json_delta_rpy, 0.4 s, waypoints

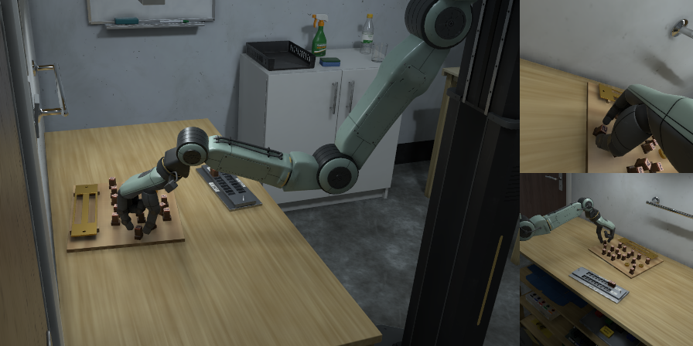R 737 -112 44, 5 -3 -100, 87 -49 6, 12, tips 19 34 149, 21 77 150, 8 53 82, -13 48 76. Base. Camera 795 1110 774, -26 -86 -43, -96 26 4

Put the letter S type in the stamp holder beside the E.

{"arm": {"position": {"x": -0.5, "y": -0.1, "z": 18.5}, "rotation": {"roll": 0.0, "pitch": -0.2, "yaw": 15.1}, "grip": 0.09, "thumb": {"thumb_x": 0.2, "thumb_y": 1.0, "thumb_z": 0.0}, "index": {"index_x": -0.2, "index_y": -0.7, "index_z": 0.4}, "middle": {"middle_x": -1.0, "middle_y": 0.0, "middle_z": 4.1}, "ring": {"ring_x": 0.0, "ring_y": -0.1, "ring_z": 3.7}}}
